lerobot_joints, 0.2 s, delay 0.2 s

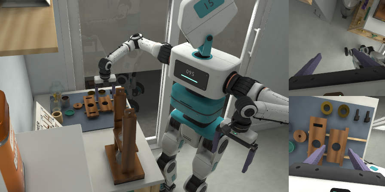R joints 110 105 -124 113 74 -82 -52, 273 -533 79, -5 -10 -99, -90 44 0, 92. L joints 140 83 -124 124 -76 100 -139, 329 369 267, 0 0 -100, 0 -100 0, 128. Torso joints 386. Base. Camera 1129 647 1042, -60 -58 -54, -72 69 5
{"right_j1.pos": 109.7, "right_j2.pos": 104.9, "right_j3.pos": -123.8, "right_j4.pos": 113.4, "right_j5.pos": 74.4, "right_j6.pos": -82.4, "right_j7.pos": -52.1, "right_grip.pos": 72, "left_j1.pos": 140.5, "left_j2.pos": 82.8, "left_j3.pos": -123.7, "left_j4.pos": 124.1, "left_j5.pos": -75.9, "left_j6.pos": 100.5, "left_j7.pos": -139.2, "left_grip.pos": 100, "t1.pos": 386.3, "forward.pos": 0.0, "left.pos": 0.0, "turn_left.pos": 0.0}

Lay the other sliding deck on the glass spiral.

{"right_j1.pos": 106.9, "right_j2.pos": 102.2, "right_j3.pos": -128.0, "right_j4.pos": 111.0, "right_j5.pos": 73.5, "right_j6.pos": -75.4, "right_j7.pos": -50.1, "right_grip.pos": 72, "left_j1.pos": 140.5, "left_j2.pos": 82.8, "left_j3.pos": -123.7, "left_j4.pos": 124.1, "left_j5.pos": -75.9, "left_j6.pos": 100.5, "left_j7.pos": -139.3, "left_grip.pos": 100, "t1.pos": 386.3, "forward.pos": 0.0, "left.pos": 0.0, "turn_left.pos": 0.0}
